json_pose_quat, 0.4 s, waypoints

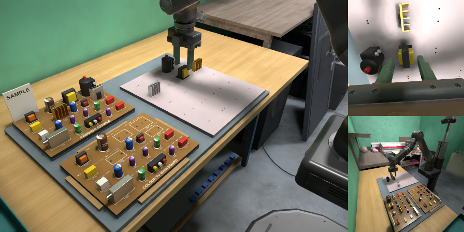R 660 -43 840, 0 0 -100, -100 1 0, 46. Camera 112 680 1291, 50 -62 -60, -77 -64 1
{"arm": {"position": [0.660, -0.043, 0.840], "rotation": [0.000, 0.702, -0.712, -0.001], "gripper": 0.046}}

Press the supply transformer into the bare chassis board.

{"arm": {"position": [0.660, -0.042, 0.815]}}
